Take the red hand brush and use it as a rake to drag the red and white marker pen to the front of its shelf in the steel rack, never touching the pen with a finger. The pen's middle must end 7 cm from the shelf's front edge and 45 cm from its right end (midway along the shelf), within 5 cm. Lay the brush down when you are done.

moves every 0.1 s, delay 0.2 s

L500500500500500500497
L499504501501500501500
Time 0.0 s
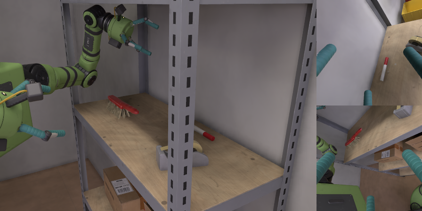C521 R441558387541538583574539445102e396591303 L494534487585536462454515413102e424572539

L498510503503500502497
L494522507507501505500
L490536512511502508500
L486551517516504513500
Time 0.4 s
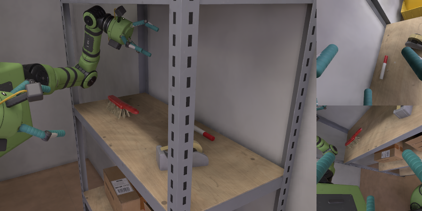C521 R441558387541538583574539445102e396591303 L494537488584540463453518413098e424574539

L482563522521506516497
L478569526523508520500e486523497
L474570528524509522500e475515503
L472568531524510523500e466502508
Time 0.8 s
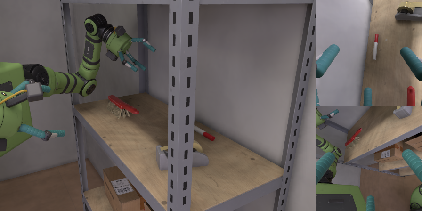C521 R441558387541538583574539445102e396591303 L488558496573561469444528422095e422584537

L470564532524512524500e462493511
L471555532522512523500e465487511
L474545529519511521497e473485509
L480533523514509517500e481485507
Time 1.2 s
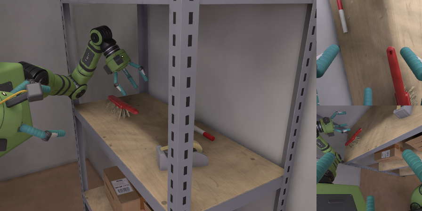C521 R441558387541538583574539445102e396591303 L478581507548586483426530440096e409584540

L486521516509506512500e488488505
L492511509505503507500e494492503
hold
hold
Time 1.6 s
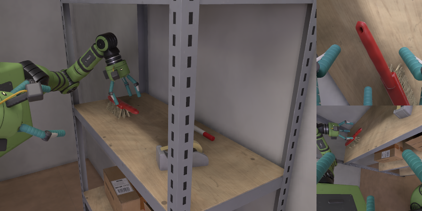C521 R441558387541538583574539445102e396591303 L472591514532594492416524451092e403580542

hold
L502505500500500500497
L503510499
L505516499500501500494
L506520499500501500494
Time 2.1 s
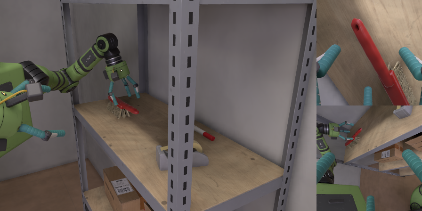C521 R441558387541538583574539445102e396591303 L472592514531595492416524452090e403580542

L507523499
L507523499500500500497
L506519498
L505515498
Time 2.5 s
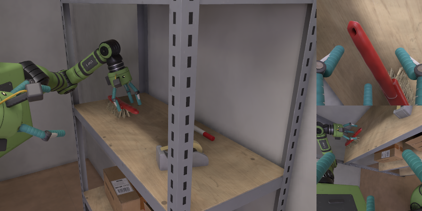C521 R441558387541538583574539445102e396591303 L474599514531595492415524452081e401582541

hold
hold
hold
L500500500500500499460
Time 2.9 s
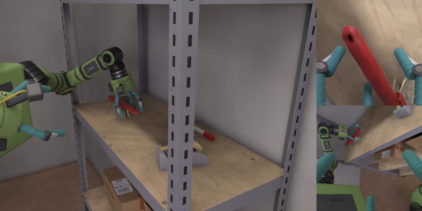C521 R441558387541538583574539445102e396591303 L476604513531595492415524452080e401582541

L500500500500500500460
L500500500500500500460
L500500500500500500460
L500500500500500500460
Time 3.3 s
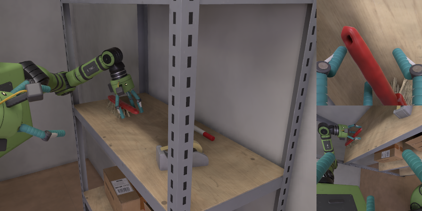C521 R441558387541538583574539445102e396591303 L476604513531595492415524452057e401582541

L500500500500500500490
L500500500500500500490
L500500500500500500490
hold
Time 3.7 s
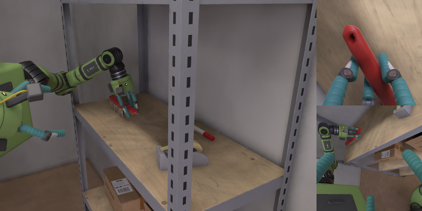C521 R441558387541538583574539445102e396591303 L476604513531595492415524452032e400582541

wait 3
L500493500
L500487500500499500500
L502479500500495500500
L504477500499490502500
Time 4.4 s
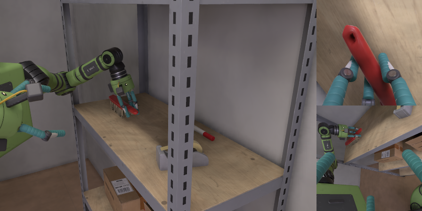C521 R441558387541538583574539445102e396591303 L476603513532594492416524452032e401582541

L508481500498482502500
L511488499497475502500
L513494499496470502500
L514496500496469502500
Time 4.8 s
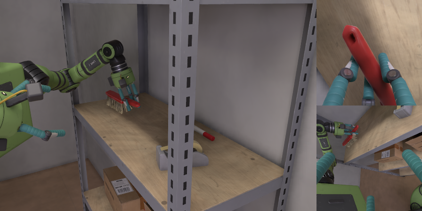C521 R441558387541538583574539445102e396591303 L478596513531595494424521439032e406578542

L514496500495469501500
L514496500496468501500
L514497500495468500500
L514497501496468500500
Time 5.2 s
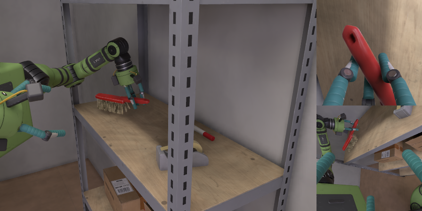C521 R441558387541538583574539445102e396591303 L483595513531595500453516413032e412572542

L515497501495468499500
L516497502496468499500
L516498501495468498500
L516498502495468498500
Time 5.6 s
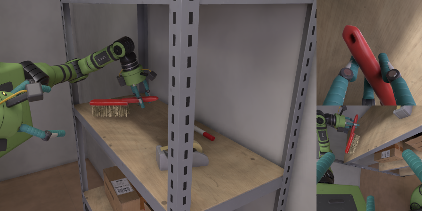C521 R441558387541538583574539445102e396591303 L488594513530595507492510401032e417567542

L516498502495468497500
L516498502496468497500
L516499502496469497500
L516499502495469496500
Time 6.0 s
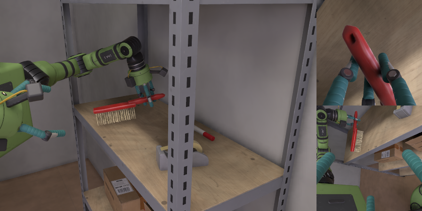C521 R441558387541538583574539445102e396591303 L494593514529595513533503406032e422561541

L517499503495469495500
L518499503495468495500
L518500504495468494500
L518500504496468494500e515488493
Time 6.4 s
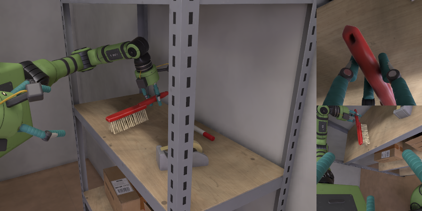C521 R441558387541538583574539445102e396591303 L501593515528594520567496426032e427554539

L518500504496469493500e515490492
L519501503496469493500
L519501504495469492500
L519501504495469491500
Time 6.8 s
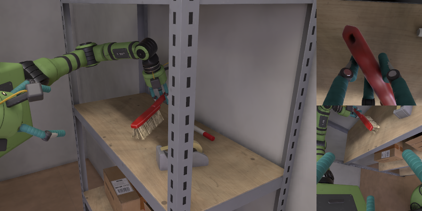C521 R441558387541538583574539445102e396591303 L507594516526593526590486459032e433550536

L519501505496469490500e514486489
L520501505496470490500
L520501505496470490500
L520502505496471490500e516486485
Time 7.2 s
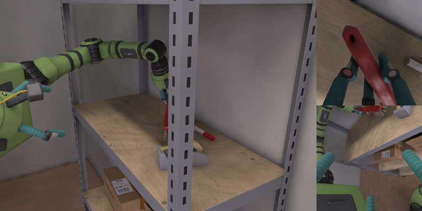C521 R441558387541538582574539445102e396591303 L516595518525591533596473502032e439544531

L518502505497473490500
L516501504497477490500
L511501503498484492500
L507501502498490495500
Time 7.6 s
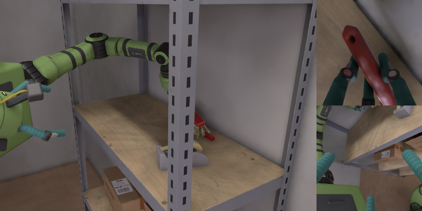C521 R441558387541538582574539445102e396591303 L522596520523590538587464532032e445540526

L503499501499495497500
hold
L500499500499499499500
hold
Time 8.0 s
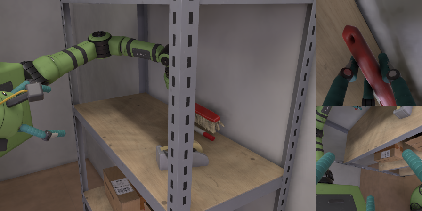C521 R441558387541538583574539445102e396591303 L524596521523589540580460544032e446540524

L500499499498500499500
L500499499
hold
L499500500
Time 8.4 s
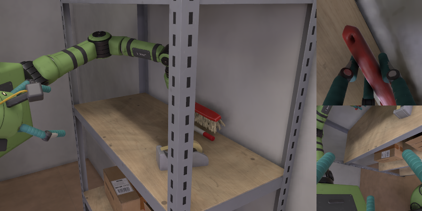C521 R441558387541538583574539445102e396591303 L525596521523589539580460544032e446540524

L499503500
L499507499
L499514499
L499520499e502500499
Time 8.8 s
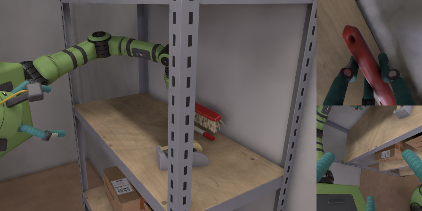C521 R441558387541538583574539445102e396591303 L524597521523589539580460544032e446540524

L495519497
L491513495
L491505494498503500500
L493501497498506501500
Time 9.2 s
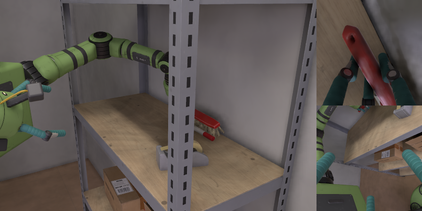C521 R441558387541538583574539445102e396591303 L523604520523589539580460544032e446541525

L495499497497511502500
L493499497497513504500
L487498495497515505500
L480498494497515506500
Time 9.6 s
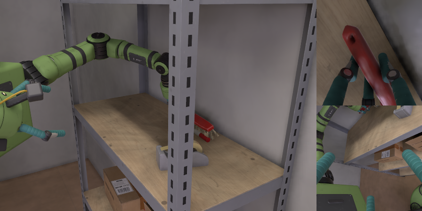C521 R441558387541538583574539445102e396591303 L521604519525591534586463536032e443542527

L471498492497516506500
L463498491498515507500
L458498491498514508500
L455498492498513508500
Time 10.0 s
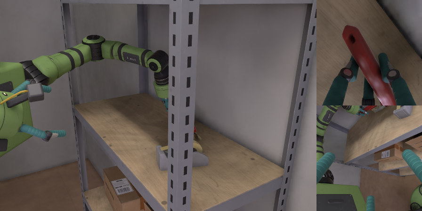C521 R441558387541538583574539445102e396591303 L510604516523594527595472516032e436545533

L454499494498512508500
L453499496499511508500
L453499498499510508500
L454499499499509507500
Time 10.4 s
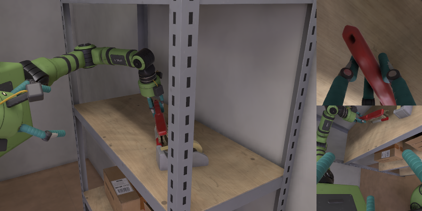C521 R441558387541538583574539445102e396591303 L495603514519596523598480503032e426556539

L459499500499508506500e478527505
L466500501500507506500e482521503
L475500502500505505500
L484500501500503503500
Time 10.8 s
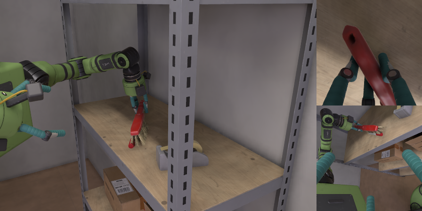C521 R441558387541538583574539445102e396591303 L479603514514597521599488491032e418567542

L492500500
hold
L499499500499500501500
hold
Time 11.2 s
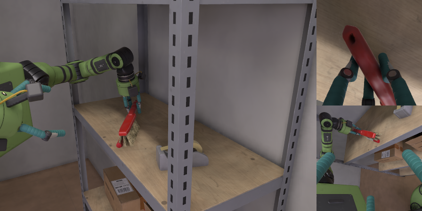C521 R441558387541538583574539445102e396591303 L476603514513597521599489489032e416570542

hold
hold
hold
L503499499
